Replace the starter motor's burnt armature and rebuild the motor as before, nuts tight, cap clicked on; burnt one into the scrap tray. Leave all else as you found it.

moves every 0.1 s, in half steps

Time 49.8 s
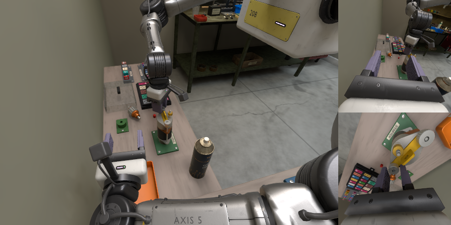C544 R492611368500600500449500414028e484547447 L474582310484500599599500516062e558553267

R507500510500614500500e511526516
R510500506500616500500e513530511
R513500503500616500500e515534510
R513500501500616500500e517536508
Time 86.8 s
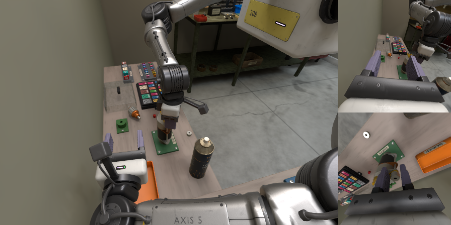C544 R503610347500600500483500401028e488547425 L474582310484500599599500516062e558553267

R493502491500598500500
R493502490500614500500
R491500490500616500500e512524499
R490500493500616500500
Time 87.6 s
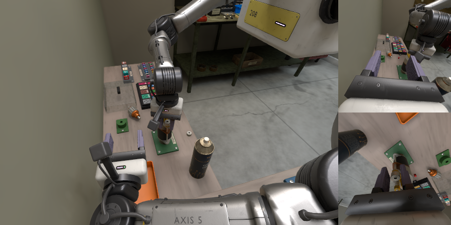C544 R499610345500600500404500528028e494559426 L474582311484500599599500516062e558553267

R489500505500608500472e515524508
R493502506501570502500e508512506
R499502502501522502500
R503500497500460500500
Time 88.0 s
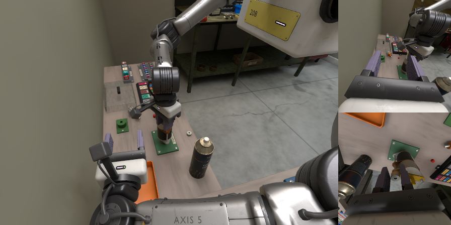C544 R498610346500600500431500572022e496563427 L474583310484500599599500516062e557553268

R509498493500408500500
R511498495500388500500
R512498497500384500500
R512498499500384500500
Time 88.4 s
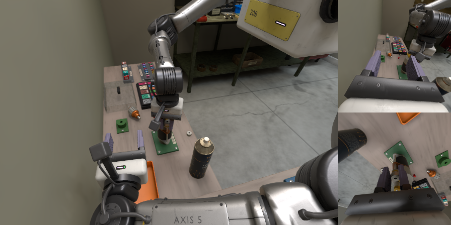C544 R500610345500600500400500503021e493557426 L474583311484500599599500516062e557553268

R513498501500384500500e482466495
R512498505500384500500e482466497
R510498506500386500500e485468498
R508498508500386500500
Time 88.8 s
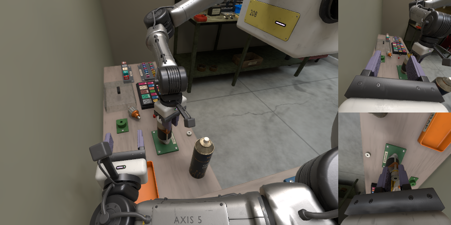C544 R502610346500600500433500425021e490550425 L474582311484500599599500516062e558553268

R507498509500392500510
R504498505500428500507
R501498502500478500500
R499500496502540499500
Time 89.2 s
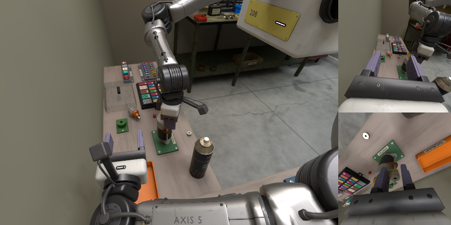C544 R503610347500600500480500402031e488547426 L474582310484500599599500516062e558553268

R495500491502592499500
R493500490500612500500
R492500492500614500500e512524499
R490500494500614500500
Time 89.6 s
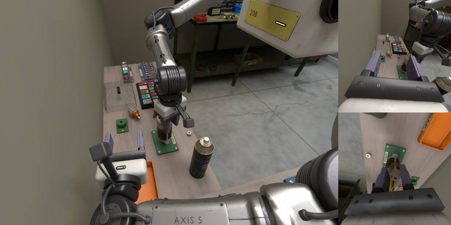C544 R502610345500600500418500443028e491552425 L474582310484500599599500516062e557553268

R488500495501616502500
R487502497500616500500
R488502501500616500500
R487500506500616500500e513526509
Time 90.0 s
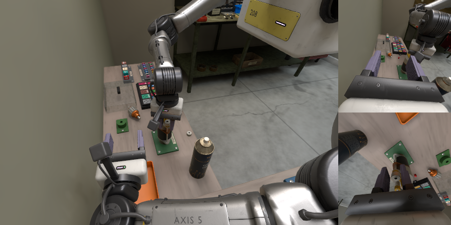C544 R499610344500600500404500528028e494559426 L474583310484500599599500516062e557553268

R489500505500608500472
R493500504500570500500
R501500502500522500500
R503500497501460502500
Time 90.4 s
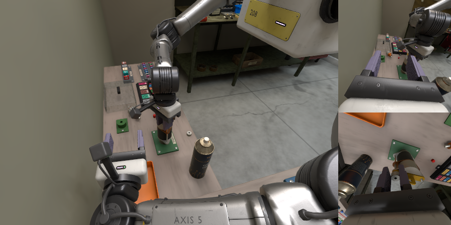C544 R498610345500600500431500572022e496563427 L474583311484500599599500516062e557553268

R509500493500408500500
R511500495500386500500
R513500496500384500500
R513500501500384500500e482466495
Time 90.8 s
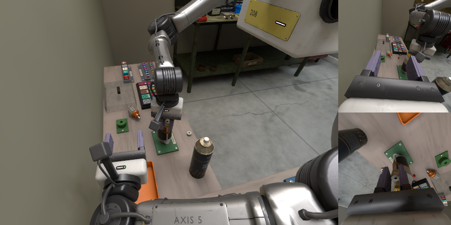C544 R500610344500600500400500503021e493557426 L474582310484500599599500516062e557553268

R511500503500386500500e482466497
R510500506500386500500e485470498
R510500507500384500500e485470500
R507500509500384500500
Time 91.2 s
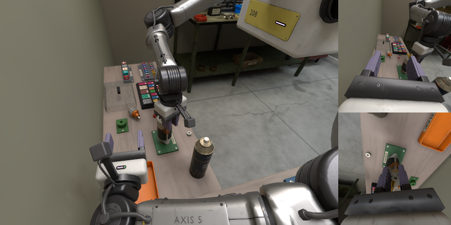C544 R503610346500600500434500425021e490550425 L474583311484500599599500516062e557553268

R505500509500392500510
R502500506500430500507
R501500502500478500500
R498500494500540500500
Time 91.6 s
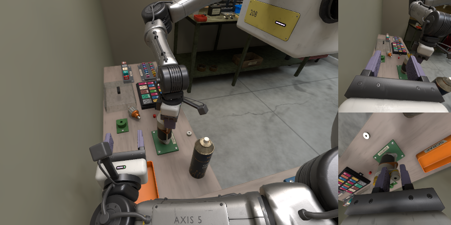C544 R503610347500600500480500402028e488547425 L474582310484500599599500516062e557553268

R495500491500590500500
R493500490500612500500
R491500490500616500500e512524497
R490500493500616500500
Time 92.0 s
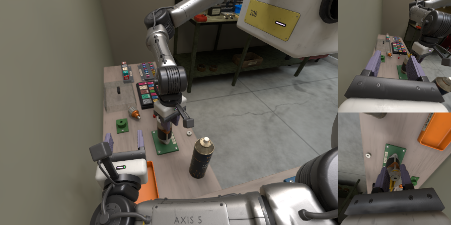C544 R502610345500600500417500444028e490552425 L474583311484500599599500516062e558553268

R489500497500616500500
R487500499500616500500
R488500501500614500500
R488500503500614500500e514526506
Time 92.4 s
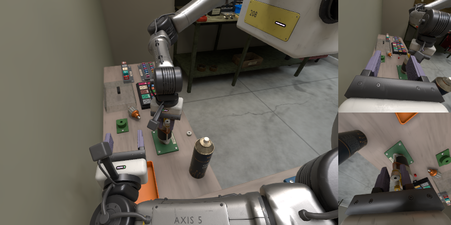C544 R499610344500600500404500528028e494559426 L474582311484500599599500516062e558553267

R489500505500608500472e512524507
R493500504500570500500
R499502502500522500500
R503500497501460502500
